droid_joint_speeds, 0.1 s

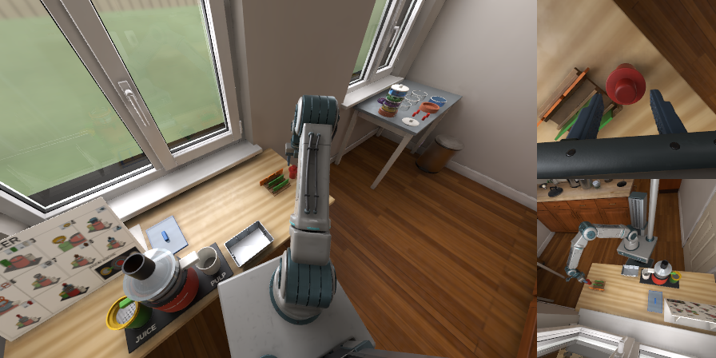R joints 29 48 1 84 -1 47 -2, 585 -280 108, 0 0 -100, -42 -91 0, 53. Torso joints 486. Base. Camera -4 120 775, 61 -26 -75, -39 -92 0

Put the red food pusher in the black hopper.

[-0.01, 0.13, 0.00, -0.01, 0.00, -0.12, 0.00, 0.52, 0.001, 0.000, 0.000, 0.00]
